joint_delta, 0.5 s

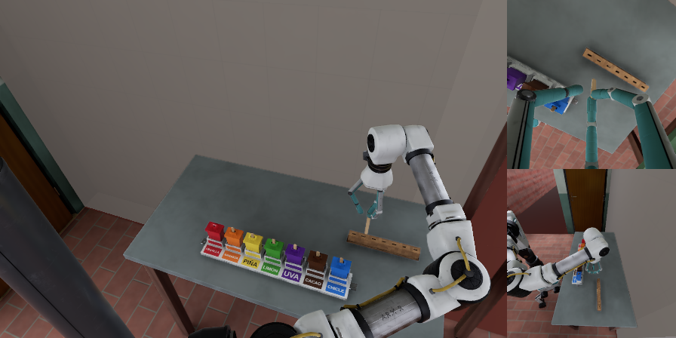R joints 90 77 -74 79 -94 103 -64, 494 -533 227, 1 0 -100, -42 -91 0, 10, tips 0 -22 200, 5 3 199, -5 3 199. Torso joints 386. Base. Camera -189 -214 1131, 71 2 -70, -6 -99 -8

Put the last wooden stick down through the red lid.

R519394497585532516697501t500500500i488499496m512499496 B500500500
